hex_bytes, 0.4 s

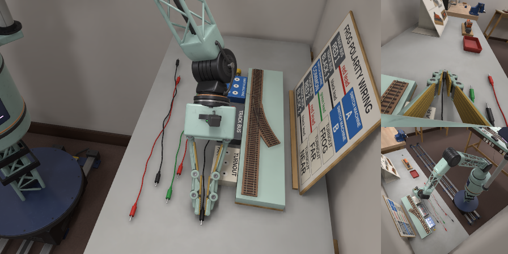R 34 708 409, -8 65 -75, -99 0 11, 11. Base. Camera 1595, 0 73 69, 100 0 0

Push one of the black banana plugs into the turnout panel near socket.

83580A7D1800800800FF9800800800
